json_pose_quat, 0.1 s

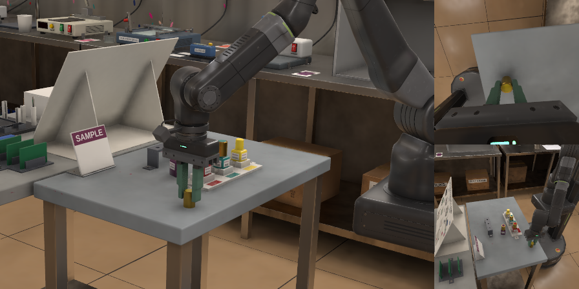R 432 378 827, 0 -1 -100, 100 -6 0, 24. Base. Camera -338 1556 1330, 50 -82 -27, -85 -52 4
{"arm": {"position": [0.432, 0.378, 0.827], "rotation": [0.001, 0.728, 0.686, -0.003], "gripper": 0.024}, "base": [0.000, 0.000, 0.000]}

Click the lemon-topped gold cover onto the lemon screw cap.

{"arm": {"position": [0.433, 0.376, 0.835], "gripper": 0.001}}
